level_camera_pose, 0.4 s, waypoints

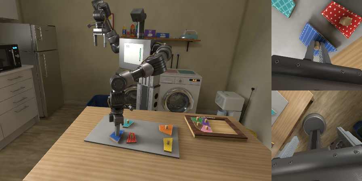R -270 70 1263, 0 100 0, -75 0 66, 110. L -81 508 756, 0 100 0, 30 0 -95, 14. Base. Camera 543, 1 32 95, 100 -5 0
R432517566500600500425500566110 L480627439500600500530500405014 B500500500

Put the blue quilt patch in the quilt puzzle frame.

L481619439500600500528500404000
